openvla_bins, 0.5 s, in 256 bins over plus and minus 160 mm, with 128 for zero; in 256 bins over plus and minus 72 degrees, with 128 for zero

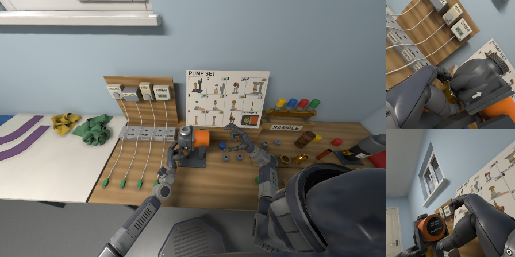R 158 50 610, -100 -2 1, 2 -100 -7, 89, tips 15 -5 124, 24 99 125, 6 98 126, -10 40 66, -21 39 59. L -35 89 660, 79 -46 40, 61 59 -53, 49, tips 16 -15 125, 24 -80 126, 5 -79 125, -10 -41 58, -22 -41 53. Base. Head -14 49. Camera 694, 0 -66 -75

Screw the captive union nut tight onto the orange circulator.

128 128 128 128 128 128 235 128 128 128 128 128 128 128 128 128 128 128 128 128 128 128 128 128 128 128 92 87 92 127 129 128 128 128 128 128 128 128 127 127 127 128 127 127 128 128 128 128 128
